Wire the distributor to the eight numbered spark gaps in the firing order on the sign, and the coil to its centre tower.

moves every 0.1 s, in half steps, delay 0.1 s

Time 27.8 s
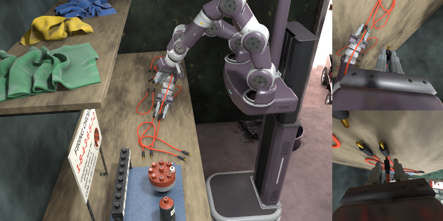C536 R472752575470567433595523481034e508646612 L476679550449584519418460459014e552582521

hold
hold
hold
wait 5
R504480497 L510502494502498501500
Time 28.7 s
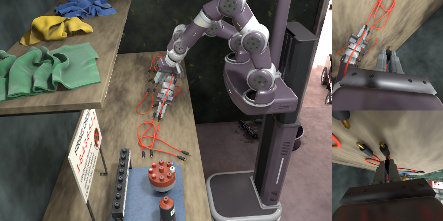C536 R472752575470567432595523481014e508646612 L476679550449584519418460459014e552582521

R505458498 L519508485502496501500
R510434498502504496500 L531512473504492502500
R521418499503510495500 L537516465506488501500
R533408501503518490500 L543520459510486498500
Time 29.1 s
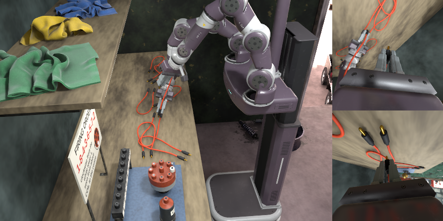C536 R473742575469568434595522478014e509638612 L480682546448583519420460454014e554582520

R545408504504524487500 L545522458513486497500
R550412507503530484500 L548524457518486495500
R550418507503532486500 L548524457520484492500
R550424507503532486500 L544524459521482490500
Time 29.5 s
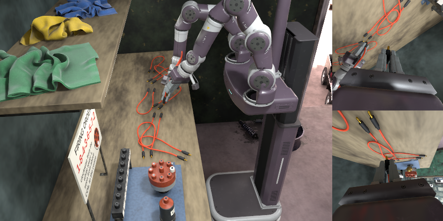C536 R482723577463573443591515460014e519616609 L489687538447582522425467442014e556580517

R550426507501532485500 L543522463523482489500
R549426509501534485500 L542520465524480487500e496504476
R549428509501534485500e546456489 L538518468522480486500e503508477
R549432509500532487500 L534516472520480487500e501508480
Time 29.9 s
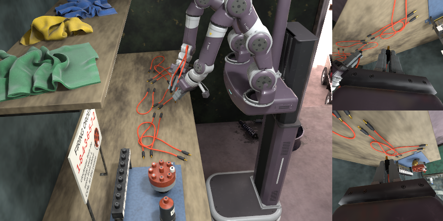C536 R492707579458578454579507439014e534598605 L498691530451582529433485428014e555580512

R545438509500530487500 L527512477517482488500e497506483
R535450506500524491500 L521508484513486491500e498504486
R526464506499516493500 L516506490510490494500e498504490
R514480503500508496500e543492499 L509504495e496502496
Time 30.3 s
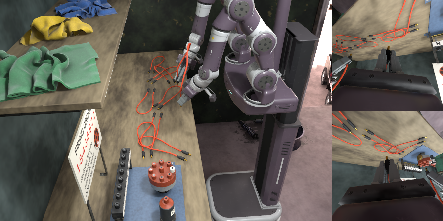C536 R500696580456582463566501425014e549584603 L503694526453582533441499419014e555581508

hold
L500498500
hold
hold
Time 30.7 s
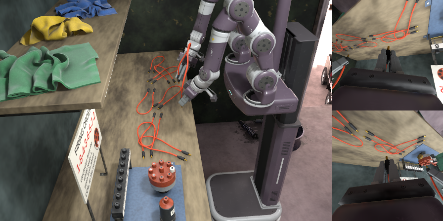C536 R501694580456582464565500424014e554583603 L504694525454582533442500418014e555581507

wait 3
R503500504
hold
R502498501
hold
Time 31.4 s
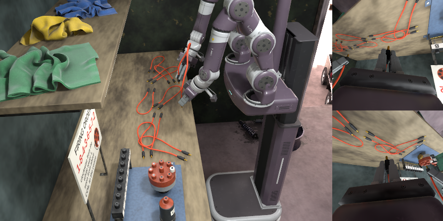C536 R501694581456582464565500424014e554583603 L504694525454582533442500419014e555581507

hold
hold
B500502500
B500509500
B499519500
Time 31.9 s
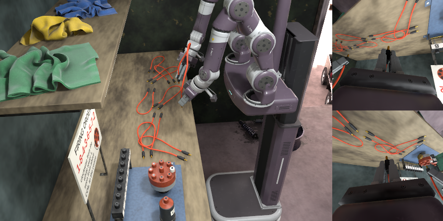C536 R501694581456582463565500424014e554583603 L504694525454582533442500419014e555581507

L503500495502500501500 B499529500
L504500488 B499538500
B498546500
B498553500
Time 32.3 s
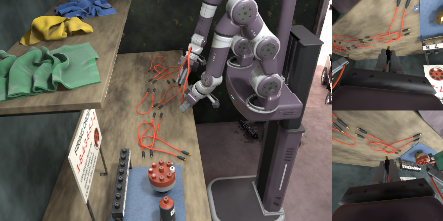C536 R502694567456582463565500424014e555583591 L505694511453582533442500419014e555582495

B498559499
B498564499
B498568500
B498570500
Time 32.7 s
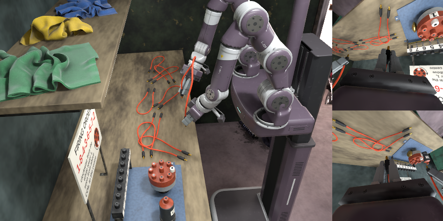C536 R504694542456582463564500424014e557583567 L507694486454582533442500419014e557582471

B497570500
B497568500
B498567500
B498563499
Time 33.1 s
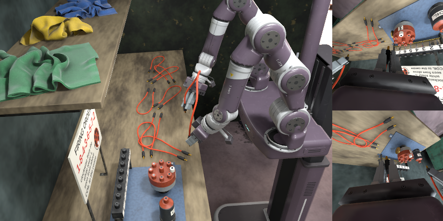C536 R507694511456582464564501424014e559583537 L509694456453582534442500419014e560582441

B498557499
B498551500
B499543500
B499534500
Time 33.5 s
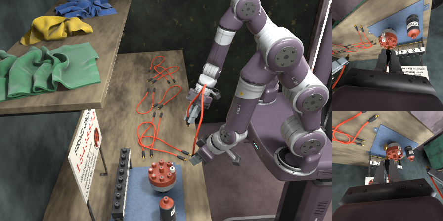C536 R509694487456582464564501423014e561583512 L511694432454582534442500419014e561582416

B499525500
B499516500
hold
L502498505
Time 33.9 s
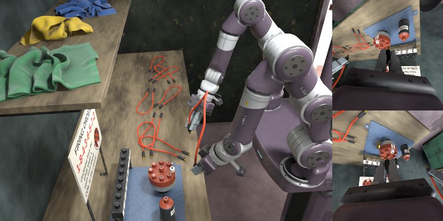C536 R510694478456582464564501423014e562583501 L512694422454582534442500419014e562582405

hold
hold
hold
hold
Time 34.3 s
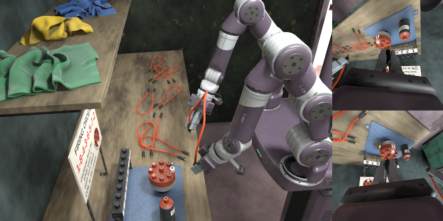C536 R509694479456582464564500423014e562583500 L512694424454582533442500419014e562582405

hold
hold
hold
R484500497499502502500 L496500496500496500500
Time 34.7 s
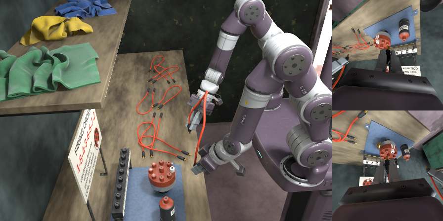C536 R510694479456582464564500423014e562583500 L512694423454582534442500419014e562582405

R461502488499506502500 L488504488500492500500
R434504481499512502500 L479510479500486500500e487512496
R415506474496516503500 L469514473499482502500
R407514467496514504500 L462516468501478503500
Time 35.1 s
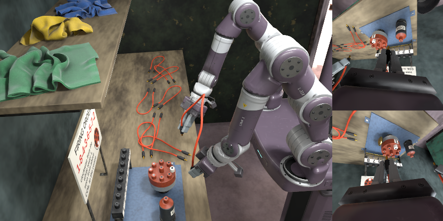C536 R499695476454582466560500420014e558585499 L508696420451582530448500415014e560583404

R406520460497510505500 L460518464502474501500
R416526458498506504500 L461516465500476500500
R427530457499504502500 L469514469498478499500
R448530465 L478510476499484502500
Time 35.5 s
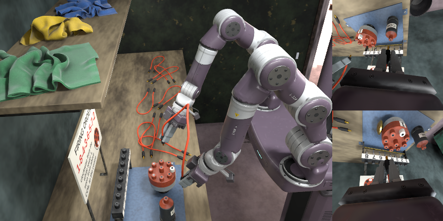C536 R480701467450581468554500416014e545593493 L500700413447582522463501407014e554587403

R465528476 L486506484499490502500
R480528486 L495502493500494500500
R487530491
R492532494 L502498501
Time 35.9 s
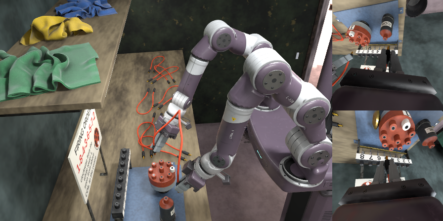C536 R473708462450580468554500416014e537600489 L497702410445582518470500405014e551589402

R496530496
R498518499
hold
hold
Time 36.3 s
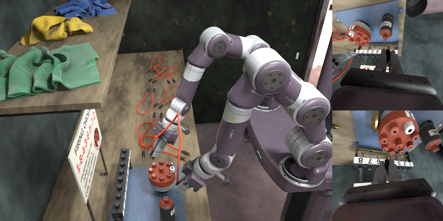C536 R471713461450580468554500416014e533606488 L496702410445582518470500405014e551589402

hold
hold
R502506501 Le487496500
R503514504
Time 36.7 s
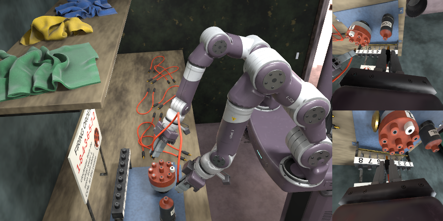C536 R471713462450580468554500416014e533606488 L497702410445582518470500405014e551589402

R501518503
R503518504
R504516502
R502516501
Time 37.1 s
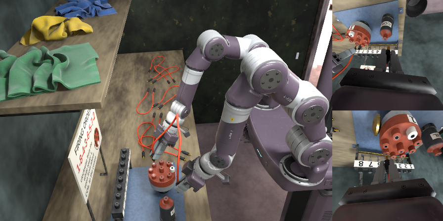C536 R471718462450580468554500416014e531608488 L496702410445582518470500405014e550588402

R502518501
R502520501
R504522502
R504524502
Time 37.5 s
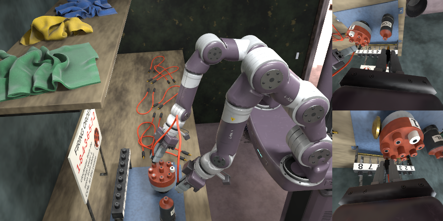C536 R471721462449580468554500416014e529611487 L497702410445582518470500405014e550588402

R502524501
R502528501503502495500
R502532501
R502536501504500493500
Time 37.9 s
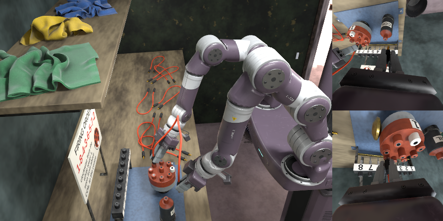C536 R471722462448579468553501415014e528613487 L497701410445582518470500405014e550588402

R502538501
R502534501
hold
R502532501
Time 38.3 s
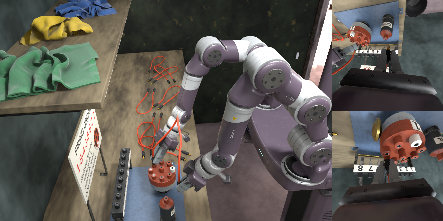C536 R471723462448579468553501416014e528614487 L498701410445582518470500405014e550588402

R504516502501500494500
R505500503500500496500
R506496501
R506496501
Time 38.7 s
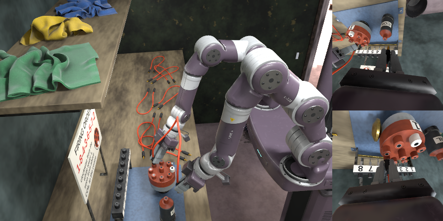C536 R471723462449580467554500416014e528613487 L496702410445582518470501405014e550588402

L508494502499500502500
hold
hold
R506496501500500500500
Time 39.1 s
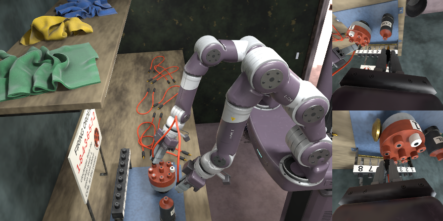C536 R471723462449580468553500415014e528613487 L497701410445582517470500405014e550588402

hold
R506496501500500500510
hold
hold
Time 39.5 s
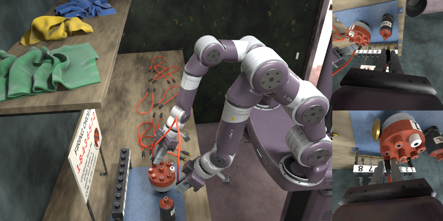C536 R471723462449580468553500415024e528613487 L497701410445582517470500405014e550588402

hold
R501496503
R509484509
R522470515
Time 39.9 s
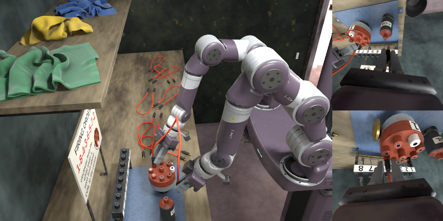C536 R472722462449580468553500415024e529612487 L497702410445582517470500405014e550588402

R531460520
R535454524 L501498503
R542450527 L490496511496502503500
R548446533 L479492521492504503500
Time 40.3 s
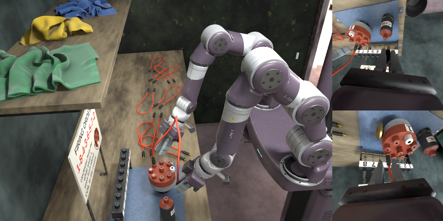C536 R478713467449580468553500415024e534605490 L496701410445582517470500405014e550588402

R554440549510500498500 L463486535489504504500
R554438562519502498500 L449482549487504505500
R543450570528504494500 L443480557489504504500
R531464573532506489500 L442478558492502503500
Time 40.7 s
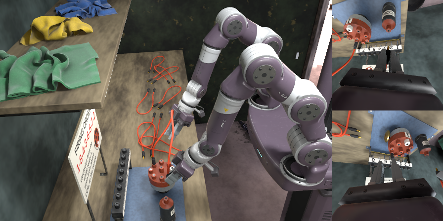C536 R489701478449583476553507415024e547592495 L487699418443582512467491406014e549589408

R518472571533508483500 L437478560497498501500
R514476571533512478500 L434480561503496499500
R508482569528512476500 L434484561509496500500
R509484563520512474540 L434486561512496499500
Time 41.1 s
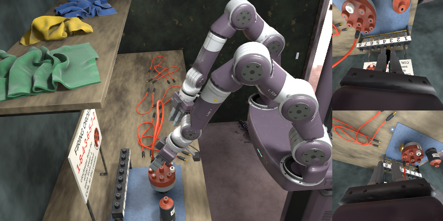C536 R492696493460592499549521415024e554585497 L473695431444582510468490406014e546591416

R510488552511512472540e488494505 L437490551512496499500e479536516
R510488543505512476540e488498512 L446496542510498498500e484544510
R509488536502510479531e485500513 L453498537509500500500e482540509
R508488538498510477500e483504516 L450502533509500500500
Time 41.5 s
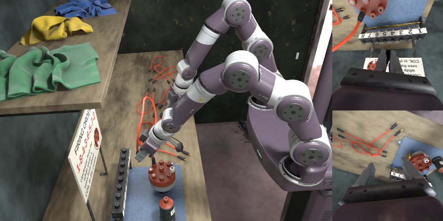C536 R494693504477597508546518413089e551583500 L459695441445582515469497405014e541598420

R508488542493512474500 L439520528
R508488542488512474500 L435530524
R506488532488510479500 L448530515
R506492519491506487500 L466528506
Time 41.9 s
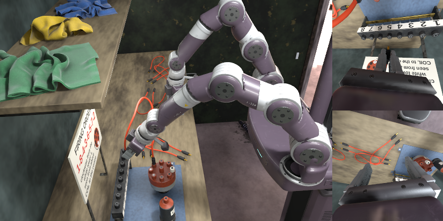C536 R495691512496600503540504409094e548584505 L447699447446582518469500405014e533608423

R507494508 L481528502
L489532499499498502500
L495532497
L495528497
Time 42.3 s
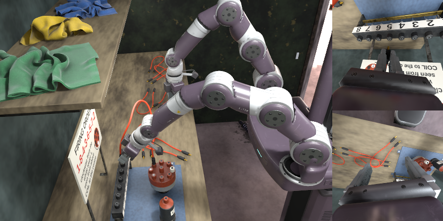C536 R496690514500600500539500408094e547585507 L442706448445582517470500405014e528615424

hold
hold
hold
hold
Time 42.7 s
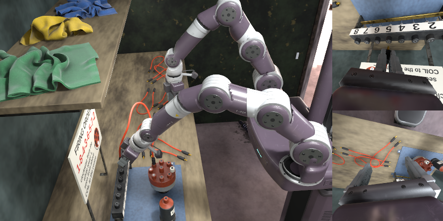C536 R496690514500600500539500408094e547585507 L442709448445582517470500405014e526618424

L503498499
hold
hold
hold
L502498496
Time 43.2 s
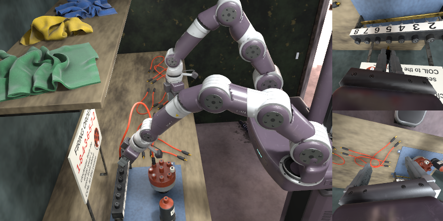C536 R496690514500600500539500408094e547585507 L442709448445582517470500405014e526618424

hold
hold
hold
L497504501
L493512501
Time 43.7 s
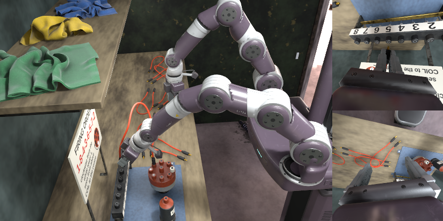C536 R496690514500600500539500408094e547585507 L442709448445582517470500405014e526618424

L493516501
L496514500
L499514502
L502516501
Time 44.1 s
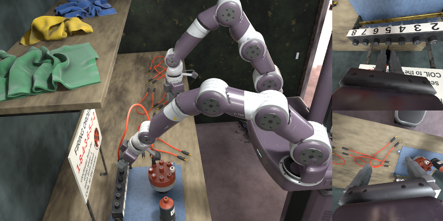C536 R496690514500600500539500408094e547585507 L440712448445582517470500405014e524621425

L503518499
L502520496
L502522496
L502528496
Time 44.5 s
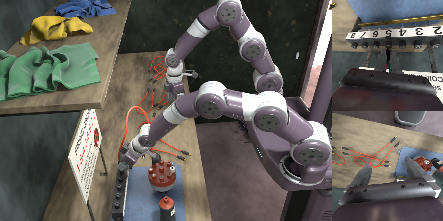C536 R496690514500600500539500408094e547585507 L440716449444581517470500405014e523624425

L499528497500500496500
L499532497
L499536497498500495500
L499540497
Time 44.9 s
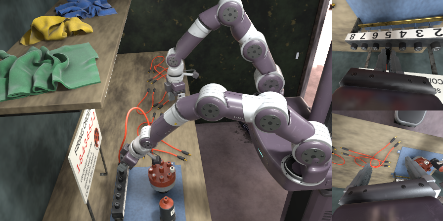C536 R497690514500600500539500408094e546585507 L440717449444581518470500405014e523626425

L499540497
L499538497499500493500
hold
L499536497
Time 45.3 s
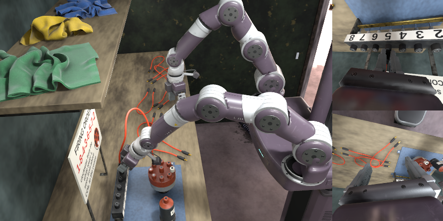C536 R497690514499600500539500408094e546585507 L440718449444581518470500405014e522627425

L499518497497500496500
L502502496498500499500
L502498496
L502496496
